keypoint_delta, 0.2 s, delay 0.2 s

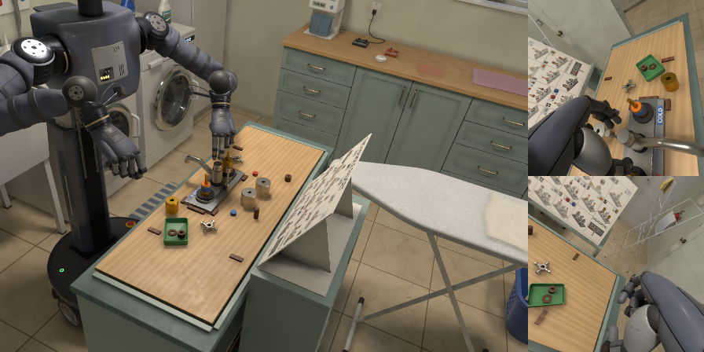R -261 650 849, 0 100 0, 88 0 -48, 21, tips 16 22 107, 17 71 108, 6 44 74, -10 40 66, -22 38 59. L -64 763 1180, 0 100 0, -22 0 98, 52, tips 15 -13 124, 24 -80 125, 7 -80 125, -10 -40 66, -21 -39 60. Base. Camera 1774, 7 58 81, 99 -12 0

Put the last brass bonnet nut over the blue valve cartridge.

R500500500504500497496500502i500500500m500500500r500500500l501500499 L437511423484501499514501499t500500500i500500500m500500500r500500500l500500500 B500500500
